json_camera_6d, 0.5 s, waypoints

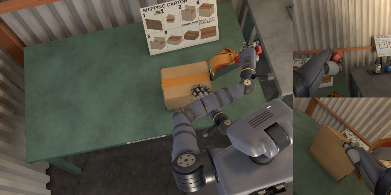R 282 42 1627, -12 -6 99, -48 -87 -11, 30, tips 56 104 74, 27 143 97, 4 153 102, -18 145 97, -40 122 85. L 518 -227 1482, 56 -42 71, 37 90 24, 0, tips 21 -71 100, 22 -76 127, 5 -32 80, -9 -28 77, -30 -93 108. Base. Camera 1674, -12 -37 -92
{"right": {"position": [0.282, 0.042, 1.627], "rotation": [-0.870, 0.487, -0.081, -0.478, -0.872, -0.110], "gripper": 0.030, "thumb": [0.056, 0.104, 0.074], "index": [0.027, 0.143, 0.097], "middle": [0.004, 0.153, 0.102], "ring": [-0.018, 0.145, 0.097], "little": [-0.040, 0.122, 0.085]}, "left": {"position": [0.518, -0.227, 1.482], "rotation": [0.740, -0.125, -0.661, 0.369, 0.897, 0.243], "gripper": 0.000, "thumb": [0.021, -0.071, 0.100], "index": [0.022, -0.076, 0.127], "middle": [0.005, -0.032, 0.080], "ring": [-0.009, -0.028, 0.077], "little": [-0.030, -0.093, 0.108]}, "base": [0.000, 0.000, 0.000]}

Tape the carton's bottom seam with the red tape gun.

{"right": {"position": [0.285, 0.046, 1.637], "rotation": [-0.870, 0.486, -0.082, -0.483, -0.874, -0.060], "gripper": 0.015, "thumb": [0.055, 0.104, 0.074], "index": [0.026, 0.135, 0.105], "middle": [0.004, 0.150, 0.106], "ring": [-0.016, 0.140, 0.103], "little": [-0.040, 0.121, 0.088]}, "left": {"position": [0.513, -0.225, 1.487], "rotation": [0.787, -0.109, -0.608, 0.321, 0.913, 0.251], "gripper": 0.000, "thumb": [0.023, -0.086, 0.084], "index": [0.021, -0.061, 0.126], "middle": [0.006, -0.030, 0.075], "ring": [-0.009, -0.025, 0.074], "little": [-0.030, -0.093, 0.108]}, "base": [0.000, 0.000, 0.000]}
